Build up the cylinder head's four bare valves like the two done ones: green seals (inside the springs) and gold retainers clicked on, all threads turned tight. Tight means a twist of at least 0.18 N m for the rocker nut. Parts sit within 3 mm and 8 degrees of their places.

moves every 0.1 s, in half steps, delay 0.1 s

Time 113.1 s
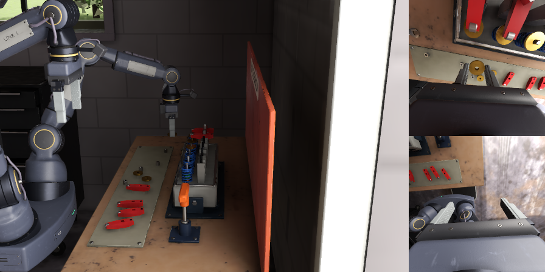C518 R420574529500600500496500400110e349547541 L470641696500600501507501400037e397559682

L538468401498490500500
L539472397500492500500
L539480395500492500500
L538488401500492500500
L529498418500492498500e535514474
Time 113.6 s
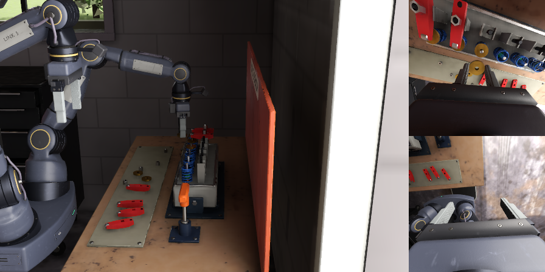C518 R420574529500600500496500400110e349547541 L481633669500600500515500401037e404560673

L521506437500492498500
L512514462498492500500
L508516479498492500500
L501516494
L498514498
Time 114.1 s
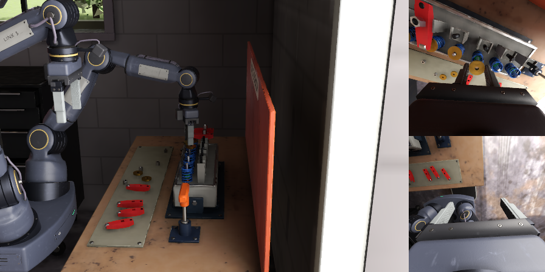C518 R420574529500600500496500400110e349547542 L487636655500600500523500403036e411563668

L498512500
L498510500500502500500
L498508500500516500500
L498506500500530500500
L496506502500536500500
